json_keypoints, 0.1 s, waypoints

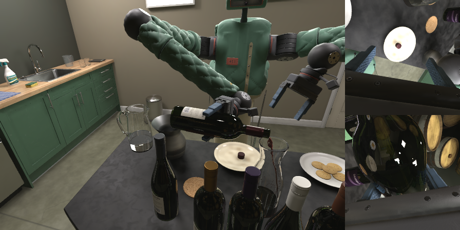R 853 -103 278, 89 -45 0, 0 1 100, 75. L 640 156 247, 26 -43 -87, 26 -83 49, 108. Camera 1361 -50 577, -85 -27 -45, -27 96 -5
{"right": {"points": [745.9, -49.3, 278.0, 853.0, -103.6, 230.7, 853.4, -102.3, 326.0]}, "left": {"points": [609.1, 207.3, 351.5, 656.6, 103.0, 278.4, 623.0, 209.5, 216.2]}}

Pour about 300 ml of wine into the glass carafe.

{"right": {"points": [745.8, -49.4, 278.8, 853.3, -103.5, 237.1, 853.0, -102.7, 322.2]}, "left": {"points": [608.2, 208.2, 351.4, 655.8, 103.8, 278.3, 622.1, 210.3, 216.1]}}
